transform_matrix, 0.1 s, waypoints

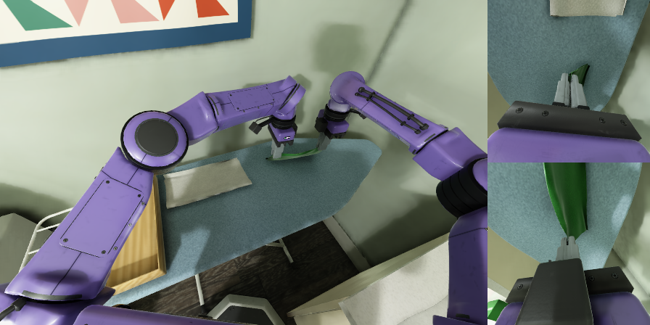R 629 -219 963, 0 0 -100, 95 31 0, 2. L 576 -59 963, 0 0 -100, 95 31 -1, 6. Base. Camera 129 8 1403, 66 7 -74, 10 -99 0
right matrix: -0.309 0.951 0.004 0.629 0.951 0.309 -0.005 -0.219 -0.006 0.002 -1.000 0.963; gripper: 0.002
left matrix: -0.309 0.951 -0.004 0.576 0.951 0.309 -0.005 -0.059 -0.003 -0.005 -1.000 0.963; gripper: 0.006
base: 0.000 0.000 0.000

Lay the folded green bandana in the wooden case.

right matrix: -0.095 0.995 0.002 0.571 0.995 0.095 -0.005 -0.217 -0.005 0.002 -1.000 0.985; gripper: 0.000
left matrix: -0.026 1.000 -0.006 0.566 1.000 0.026 -0.003 -0.050 -0.003 -0.006 -1.000 0.984; gripper: 0.007
